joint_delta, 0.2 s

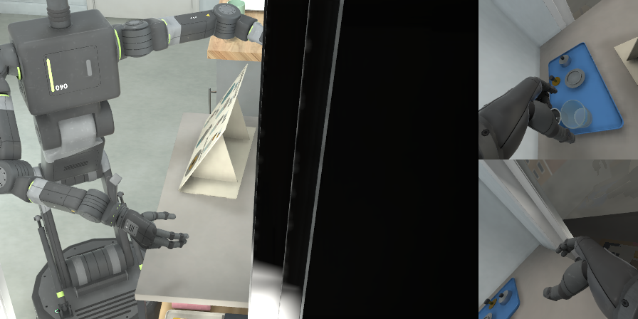R joints 43 7 -42 68 58 -27 50, 614 100 168, 7 94 -34, 100 -7 0, 77, tips 15 1 124, 24 92 125, 7 93 125, -10 40 67, -21 39 60. L joints 100 98 -111 67 127 -58 -63, 318 678 155, 0 -1 -100, -95 32 0, 64, tips 15 7 124, 15 -99 126, 6 -43 74, -10 -41 66, -22 -39 60. Torso joints 381. Base. Camera 1769 -350 1311, -70 38 -60, 46 89 3

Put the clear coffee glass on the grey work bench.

R500500500500500500500499t500500500i500499500m500500500r500500499l500501499 L483486448487562547452501t500500500i500498500m500500500r500500500l500500500 B500500500
